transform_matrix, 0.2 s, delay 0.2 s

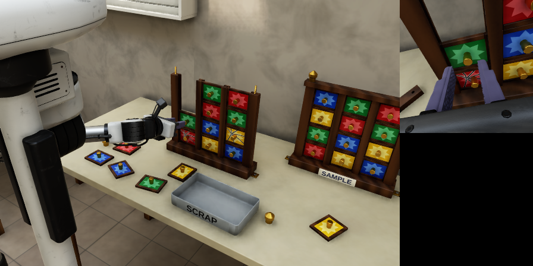R 751 73 150, 96 0 -29, 0 -100 0, 31. Base. Camera -96 -553 697, 74 46 -49, 54 -84 2
matrix: 0.286 0.004 0.958 0.751 0.000 -1.000 0.004 0.073 0.958 -0.002 -0.286 0.150; gripper: 0.031
base: 0.000 0.000 0.000

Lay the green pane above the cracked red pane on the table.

matrix: 0.286 0.001 0.958 0.770 0.000 -1.000 0.001 0.073 0.958 0.000 -0.286 0.142
